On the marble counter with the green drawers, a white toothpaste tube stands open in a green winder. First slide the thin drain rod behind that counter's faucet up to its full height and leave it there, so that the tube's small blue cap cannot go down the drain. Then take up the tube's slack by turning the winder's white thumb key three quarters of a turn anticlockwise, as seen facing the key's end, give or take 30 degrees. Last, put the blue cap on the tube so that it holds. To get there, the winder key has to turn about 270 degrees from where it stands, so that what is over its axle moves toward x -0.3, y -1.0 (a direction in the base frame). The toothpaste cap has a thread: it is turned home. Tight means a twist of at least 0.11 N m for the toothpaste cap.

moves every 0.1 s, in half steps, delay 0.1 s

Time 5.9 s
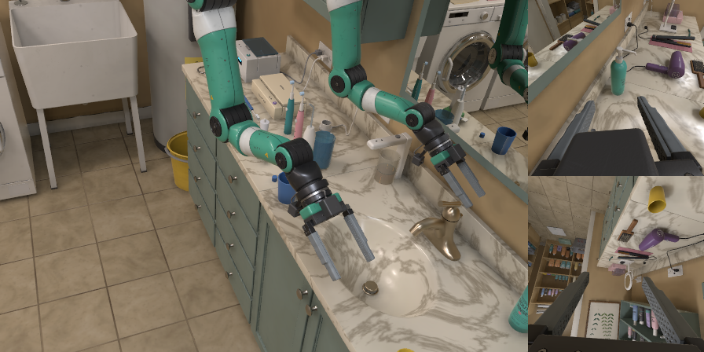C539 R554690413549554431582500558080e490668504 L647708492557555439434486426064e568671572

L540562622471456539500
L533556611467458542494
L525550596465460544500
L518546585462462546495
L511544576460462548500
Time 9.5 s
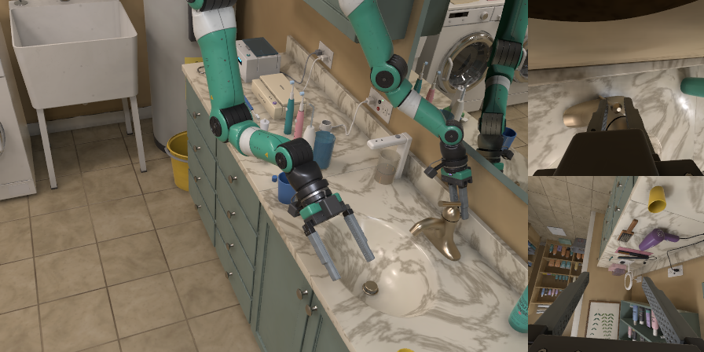C539 R554690413548554431582500558080e490668504 L657747517528589465534456417016e594660563

hold
L500496500
L500488500
L500478500
L500468500
L500468500
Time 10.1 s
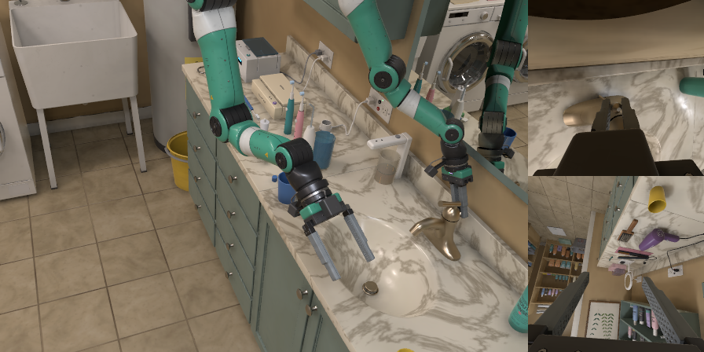C539 R554690413548554431582500558080e490668504 L657745517528589465534456417015e593661563

L500474500
L500484500
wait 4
L500500500
hold
hold
hold
L500500500500500500516
hold
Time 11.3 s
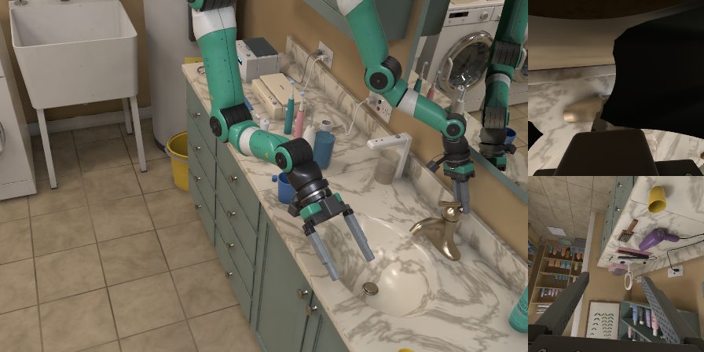C539 R554690413548554431582500558080e490668504 L657742517528589465534457417015e591662565

hold
hold
R502504504502502496500 L500498502498500500500
R504512517511504491500 L497490506494500497500
R510528537522508480495 L494480513491498493500
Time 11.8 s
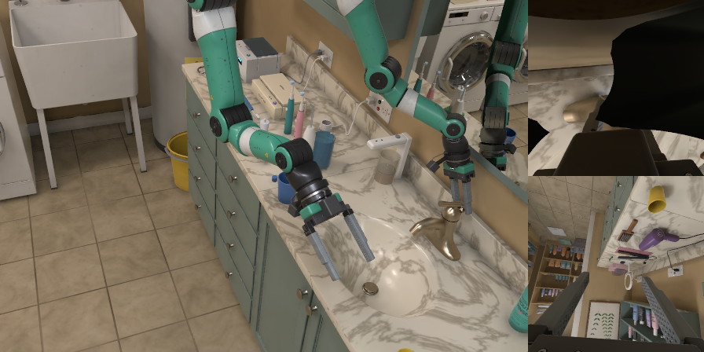C539 R554691413549554432582498557080e490668504 L657741517528589464534456417031e590663565

R517548564540514464500 L489466523483498488500
R522564589556520452491 L480456534478496485500
R524574607569524444500 L472450547470496480500
R522576617577528443496 L463446554467494476500
R520572621581530443500 L453446557467492470500
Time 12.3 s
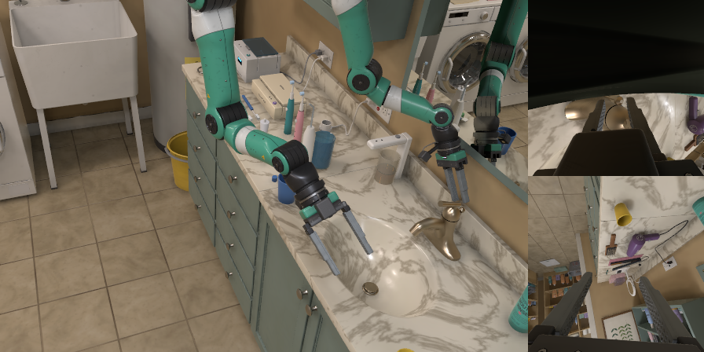C539 R558702429558560445582457539067e486670511 L654734524537580453531441425031e576669575

R516568625585532446497 L442448546472494464503
R512562624586534450500 L431452518483502456500
R508556624588536452496 L421458489496510445507
R506550623590538456500 L412458463510520433500
R502544623589538460496 L403454452519528424505
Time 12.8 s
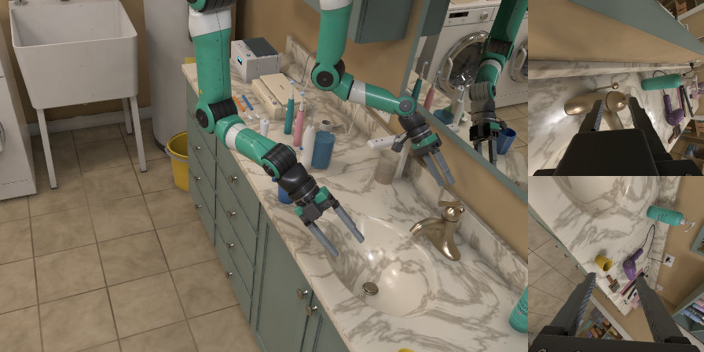C539 R560713450568564464566425493060e481672518 L643726528554563445514428432038e556672582

R498540623591538464500 L397448454524536418500
R494534620593540467496 L392440459524544418504
R492530618594540469500 L387434465523550420500
R488524615594540473497 L385432468523556422504
R487520613596540475500 L383434470523558424500
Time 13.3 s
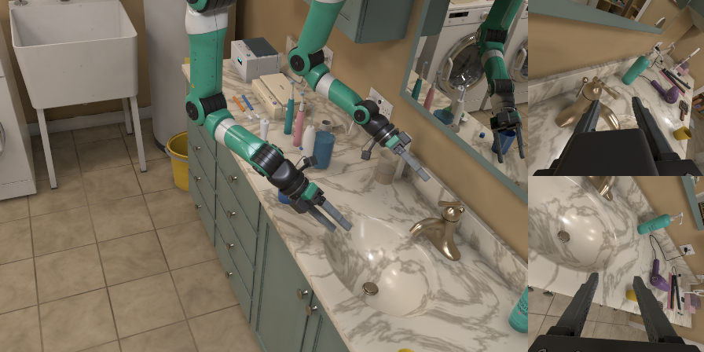C539 R560720473576563483539435435049e473672527 L624716521567540438463446425051e541669596

R483516609593540479496 L384438472523560428504
R482510599587538482500 L390446475522558434500e481478558
R481508590582536487497 L396452476521556440504e482480548
R480504586582534489500 L396456474521558442500e480484536
R478502588586536490496 L389454471523564442504e474482529
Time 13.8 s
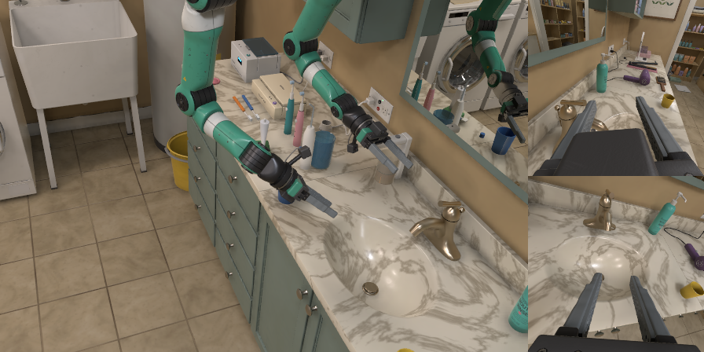C539 R556723494582558500509486401042e465670536 L602704516553522418419487443059e536663610

R475498592592538491500 L381454468525570439500
R473496591595540493497 L371454467530574435504
R471492589597540495500 L373456471532574435500
R468490585597540497496 L380454476532574437503
R466488581597538497500 L391452483531570439500
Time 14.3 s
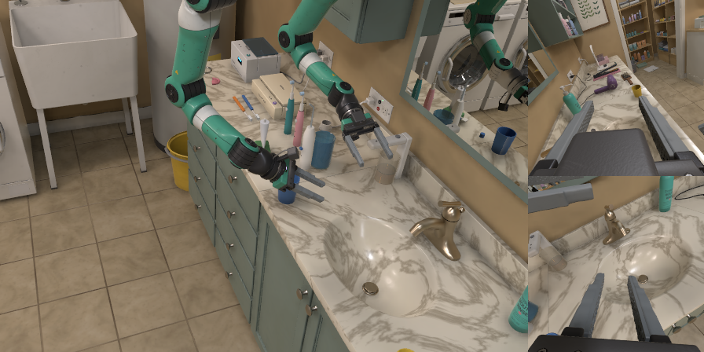C539 R552722509585551510487540409031e459668541 L581695510525521405405525481070e533660614

R467486575595536499500 L400452490531566443500
R470486563581532499500 L422458499526554453500
R478488548564524501500 L445466502520542464500
R484492530542516501500 L468478502513526475500
hold
